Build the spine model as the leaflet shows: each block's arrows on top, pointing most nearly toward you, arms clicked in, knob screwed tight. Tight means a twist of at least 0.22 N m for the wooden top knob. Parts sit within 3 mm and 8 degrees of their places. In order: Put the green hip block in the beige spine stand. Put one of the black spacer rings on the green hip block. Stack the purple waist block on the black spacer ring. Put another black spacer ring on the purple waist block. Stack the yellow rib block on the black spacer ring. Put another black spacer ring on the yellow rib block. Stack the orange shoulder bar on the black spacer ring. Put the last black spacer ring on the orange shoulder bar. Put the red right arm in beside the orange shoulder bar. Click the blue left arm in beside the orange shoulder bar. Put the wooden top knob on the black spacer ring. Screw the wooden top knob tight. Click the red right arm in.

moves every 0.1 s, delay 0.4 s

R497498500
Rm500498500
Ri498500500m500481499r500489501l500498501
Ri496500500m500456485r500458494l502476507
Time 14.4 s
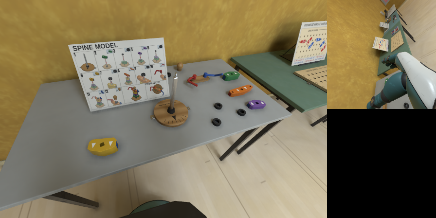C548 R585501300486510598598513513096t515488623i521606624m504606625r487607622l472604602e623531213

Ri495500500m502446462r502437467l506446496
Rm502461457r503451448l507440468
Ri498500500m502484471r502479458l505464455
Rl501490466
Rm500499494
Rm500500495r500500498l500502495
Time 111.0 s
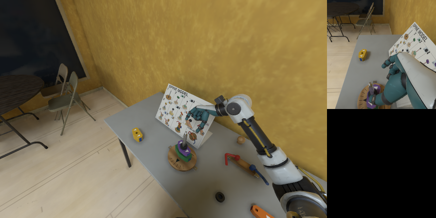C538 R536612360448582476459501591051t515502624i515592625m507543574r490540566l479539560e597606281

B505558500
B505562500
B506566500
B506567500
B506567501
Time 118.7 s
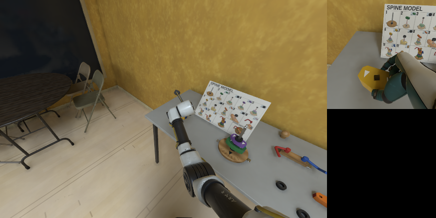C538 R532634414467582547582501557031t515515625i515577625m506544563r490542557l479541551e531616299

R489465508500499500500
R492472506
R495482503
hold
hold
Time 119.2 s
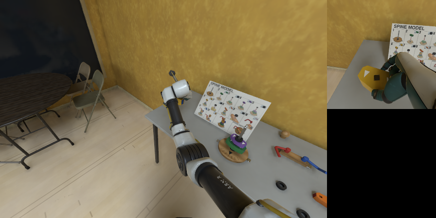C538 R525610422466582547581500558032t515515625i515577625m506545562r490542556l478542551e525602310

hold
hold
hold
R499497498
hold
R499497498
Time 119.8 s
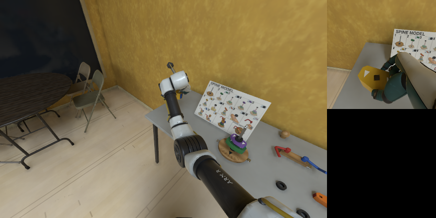C538 R523603424466582547581500559032t515515625i515577625m506545562r490542556l478542551e524596312

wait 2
B498499499
B494495495
B487490490
B479485485
B472481480
B467477476
B463474473
B460472471
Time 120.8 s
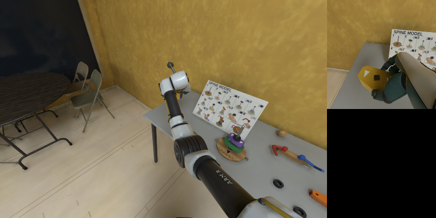C539 R523603423466582546581500559032t515515625i515577625m506545562r490542556l478542551e525597311

B458471469
B458471469
B459472470
B461473471
B464475473
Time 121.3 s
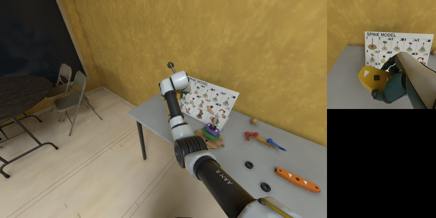C539 R523603423466582547581500559032t515515625i515577625m506545562r490542556l478542551e524597312

B469478477
B475482481
B482487486
B489492492
hold
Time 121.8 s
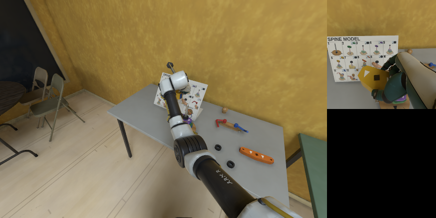C538 R522603424466582547581500559032t515515625i515577625m506545562r490542556l478542551e523596313

hold
hold
hold
hold
hold
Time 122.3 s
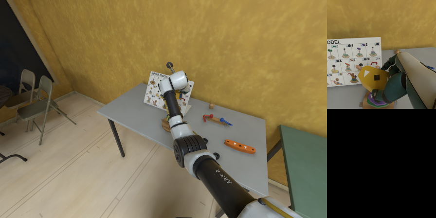C538 R522603424466582547581500559032t515515625i515577625m506545562r490542556l478542551e522596313

hold
hold
hold
hold
hold
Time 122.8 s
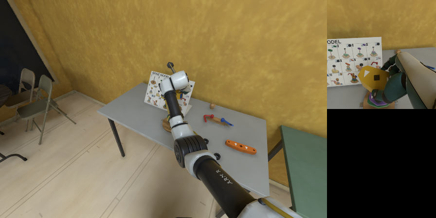C538 R523603424466582547581500559032t515515625i515577625m506545562r490542556l478542551e524597312

R500506498
R500514498500499500500
R500513499
hold
R499498499
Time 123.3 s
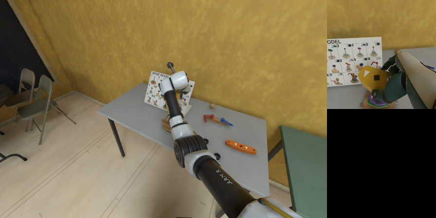C538 R523603424466582547581500559032t515515625i515577625m506545562r490542556l478542551e524596312

hold
hold
R499504498
R499510498
R499516498
R499516498
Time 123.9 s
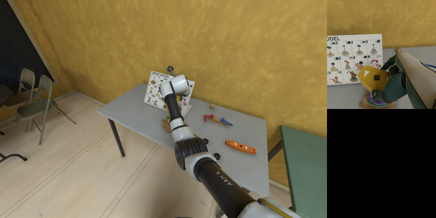C538 R523608424465582546580500559032t515515625i515577625m506545562r490542556l478542551e524598311

R499513498
R500508498500500500500
R500506499
R500506499
R499503498
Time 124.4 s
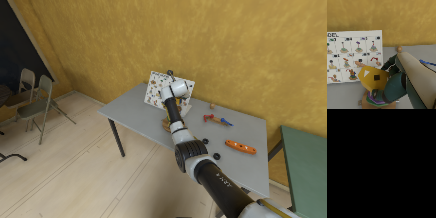C538 R523614424465582546580500560032t515515625i515577625m506545562r490542556l478542551e524601310

hold
hold
hold
R499510498
R499524499
